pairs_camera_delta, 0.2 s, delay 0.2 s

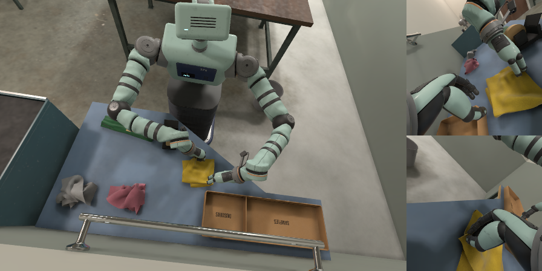R -33 105 887, -20 40 89, 95 28 9, 1, tips 13 35 103, 18 47 104, 4 50 105. L 51 188 783, -26 38 89, 94 -11 32, 28, tips 13 -20 104, 18 -60 105, 3 -60 105. Base. Camera 875, 11 -43 -90

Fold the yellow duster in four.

R: position x=-1 y=+11 z=-23 rotation rx=+1.5 ry=-6.9 rz=+3.5 grip=-1 thumb thumb_x=+0 thumb_y=+3 thumb_z=-1 index index_x=+0 index_y=-3 index_z=-1 middle middle_x=+0 middle_y=-1 middle_z=-1 | L: position x=+0 y=+0 z=+0 grip=+1 thumb thumb_x=+0 thumb_y=+0 thumb_z=+0 index index_x=+0 index_y=+0 index_z=+0 middle middle_x=+0 middle_y=+0 middle_z=+0
